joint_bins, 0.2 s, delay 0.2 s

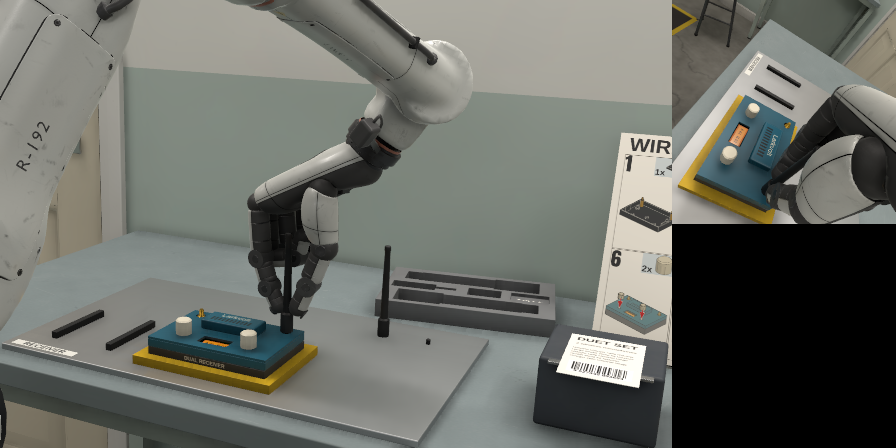R joints 23 26 87 4 100 -140, 578 -87 81, -10 2 -99, 19 98 0, 0, tips 19 54 176, 23 79 178, 9 61 97, -14 57 86, -30 57 77. Torso joints 372. Base. Camera -298 -369 396, 94 25 -24, 26 -96 4

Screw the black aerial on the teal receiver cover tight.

127 102 162 158 67 196 0 128 128 128 128 128 128 128 128 126 127 129 126 128 129 127 128 128 128 128
